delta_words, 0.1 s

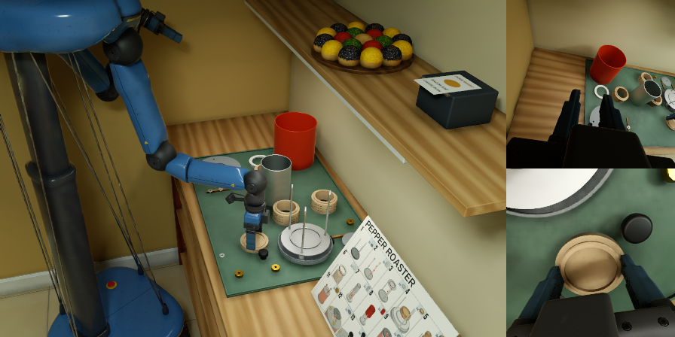R 16 1120 1289, 0 100 0, -26 0 -97, 78. L -280 662 1915, 84 54 6, 15 -13 -98, 28. Base. Camera 1156, 1 55 84, 100 -1 0

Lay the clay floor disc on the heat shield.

R right 2 up 28 away 1 tipaway 0 close 8 L right 0 B500500500
